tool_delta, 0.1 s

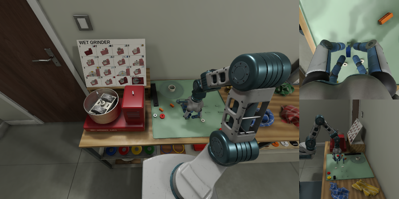R 259 707 434, 0 100 0, 69 0 73, 39, tips 0 -29 158, 29 0 157, 0 29 157, -30 0 157. Base. Camera 775, 0 79 62, 100 0 0

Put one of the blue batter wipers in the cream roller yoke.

R500500502500500500476t500513500i488500500m500488500r510500500
